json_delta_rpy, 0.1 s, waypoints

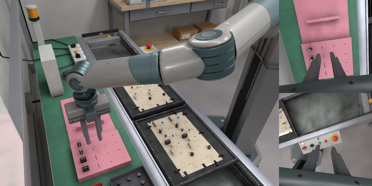R 516 -257 287, 0 0 -100, 2 -100 0, 36. L 674 538 65, 0 -1 -100, -89 -46 1, 30. Base. Camera 491 1034 662, 4 -79 -62, -100 -6 1

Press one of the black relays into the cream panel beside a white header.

{"right": {"position": {"x": 0.1, "y": 0.0, "z": -0.1}, "rotation": {"roll": 0.1, "pitch": 0.2, "yaw": 0.1}}, "left": {"position": {"x": 24.4, "y": 62.8, "z": -6.3}, "rotation": {"roll": 0.5, "pitch": -0.2, "yaw": 0.0}}, "base": {"forward": -0.1, "left": 0.0, "turn_left": 0.0}}
